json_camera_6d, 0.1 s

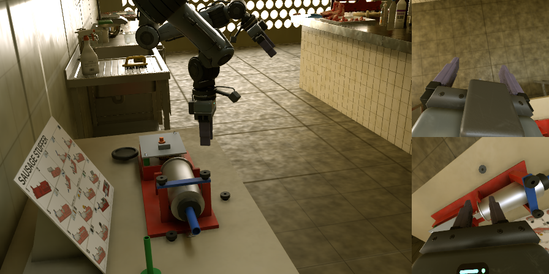R 2 4 1225, 4 93 37, -15 37 -92, 39. L 258 -346 1657, 67 68 29, -9 46 -88, 94. Base. Camera 643, -4 -93 -37
{"right": {"position": [0.002, 0.004, 1.225], "rotation": [0.988, 0.022, -0.156, -0.153, 0.367, -0.918], "gripper": 0.039}, "left": {"position": [0.258, -0.346, 1.657], "rotation": [0.736, -0.568, -0.368, -0.087, 0.460, -0.884], "gripper": 0.094}, "base": [0.000, 0.000, 0.000]}

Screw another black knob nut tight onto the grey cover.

{"right": {"position": [0.034, 0.039, 1.219], "rotation": [0.993, 0.008, -0.120, -0.114, 0.368, -0.923], "gripper": 0.043}, "left": {"position": [0.258, -0.346, 1.657], "rotation": [0.736, -0.568, -0.368, -0.087, 0.459, -0.884], "gripper": 0.094}, "base": [0.000, 0.000, 0.000]}
